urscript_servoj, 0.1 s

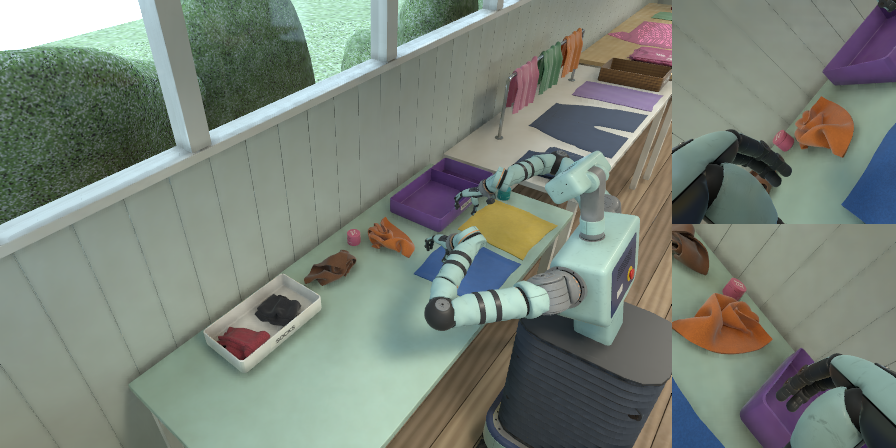R joints 91 65 -62 121 86 -96 102, 548 -134 164, 11 1 -99, 99 9 11, 50, tips 13 8 105, 18 70 105, 3 71 105. L joints 73 70 -46 137 76 -97 101, 499 149 158, 24 -6 -97, -95 18 -25, 52, tips 13 -7 105, 18 -71 105, 3 -72 105. Torso joints 158. Base. Camera -131 1334 1267, 55 -59 -59, -76 -65 -5
servoj([1.5953, 1.1395, -1.0767, 2.1071, 1.4945, -1.6821, 1.7782]) # right
rq_move(98) # right
set_thumb([0.013, 0.008, 0.105]) # right
set_index([0.018, 0.070, 0.105]) # right
set_middle([0.003, 0.071, 0.105]) # right
servoj([1.2754, 1.2262, -0.7972, 2.3954, 1.3179, -1.7012, 1.7676]) # left
rq_move(92) # left
set_thumb([0.013, -0.007, 0.105]) # left
set_index([0.018, -0.071, 0.105]) # left
set_middle([0.003, -0.072, 0.105]) # left
set_torso([0.158])
set_base([0.000, 0.000, 0.0000])

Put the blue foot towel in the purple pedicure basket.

servoj([1.5900, 1.1537, -1.1004, 2.1869, 1.4955, -1.7244, 1.8758]) # right
rq_move(96) # right
set_index([0.018, 0.071, 0.105]) # right
set_middle([0.003, 0.070, 0.105]) # right
servoj([1.3518, 1.1475, -0.8835, 2.3962, 1.4114, -1.8720, 1.9484]) # left
set_base([0.000, 0.000, -0.0002])
